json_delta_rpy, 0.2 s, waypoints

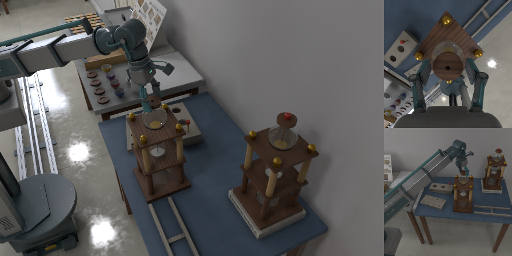R 562 -547 389, 14 -15 -98, -73 -68 0, 68. Camera 297 -1339 1011, 34 66 -67, 89 -46 -1

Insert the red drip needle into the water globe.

{"arm": {"position": {"x": 3.2, "y": 2.6, "z": 23.0}, "rotation": {"roll": 0.0, "pitch": 0.1, "yaw": 0.0}}}
